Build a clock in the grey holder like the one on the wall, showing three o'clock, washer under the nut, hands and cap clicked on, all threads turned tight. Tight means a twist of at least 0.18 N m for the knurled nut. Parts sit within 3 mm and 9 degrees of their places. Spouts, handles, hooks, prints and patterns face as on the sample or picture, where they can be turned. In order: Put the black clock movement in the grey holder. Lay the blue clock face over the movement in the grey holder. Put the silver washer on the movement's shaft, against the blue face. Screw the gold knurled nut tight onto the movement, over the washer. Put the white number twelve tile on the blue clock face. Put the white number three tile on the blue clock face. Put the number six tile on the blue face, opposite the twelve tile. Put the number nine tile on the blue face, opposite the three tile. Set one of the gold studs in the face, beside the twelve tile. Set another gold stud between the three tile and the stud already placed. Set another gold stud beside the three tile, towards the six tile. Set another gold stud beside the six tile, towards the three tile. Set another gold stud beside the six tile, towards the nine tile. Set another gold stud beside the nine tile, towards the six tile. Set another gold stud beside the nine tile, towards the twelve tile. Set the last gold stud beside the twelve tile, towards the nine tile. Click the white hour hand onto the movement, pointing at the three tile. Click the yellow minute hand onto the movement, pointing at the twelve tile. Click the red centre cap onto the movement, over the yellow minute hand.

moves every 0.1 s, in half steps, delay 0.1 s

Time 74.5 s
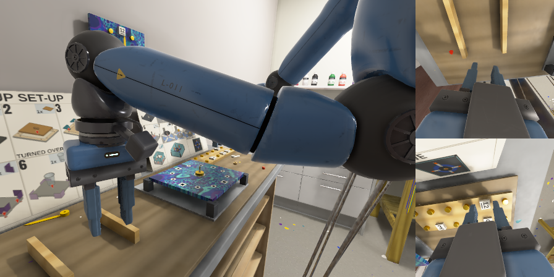C512 R514562494500600500549500587037e563486433 L465551317500600500576500565034e541506297

R504516498
R502518499
R501516502
R500508500
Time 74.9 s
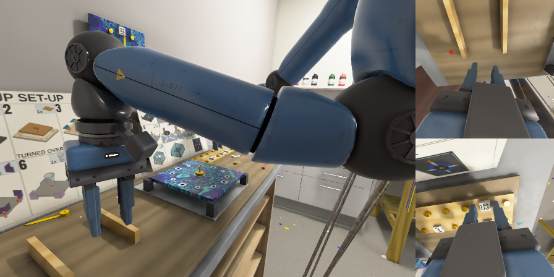C512 R515565494500600500549500587037e563485434 L465551317500600500576500565034e541506297

hold
R502500499500500500462
hold
hold
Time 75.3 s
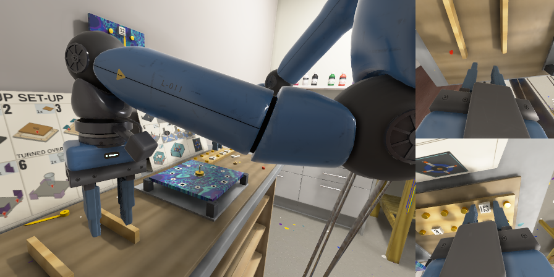C512 R515566494500600500549500587037e563485434 L465551317500600500576500565034e541506297

hold
hold
hold
hold
hold
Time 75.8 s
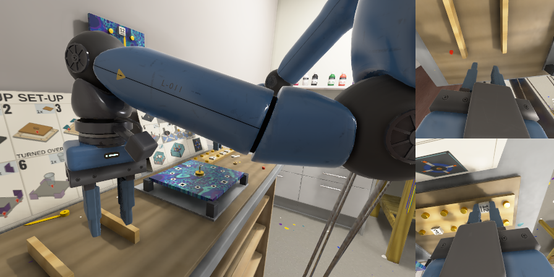C512 R515566494500600500549500587023e563485434 L465551317500600500576500565034e541506297

R499494498
R500486500
R500476500
R498468496500498500500
R493466483500494500500
